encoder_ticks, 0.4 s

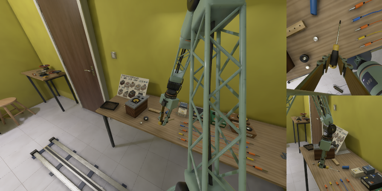R joints 28 29 128 16 32 38, 518 -206 95, -6 20 -98, -99 -17 3, 32. Torso joints 31. Base. Head -24 32. Camera 62 175 722, 77 -34 -54, -40 -92 0
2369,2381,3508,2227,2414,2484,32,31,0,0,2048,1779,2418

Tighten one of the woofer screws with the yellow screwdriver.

2514,2432,3412,2435,2752,2321,28,31,0,0,2048,1780,2418
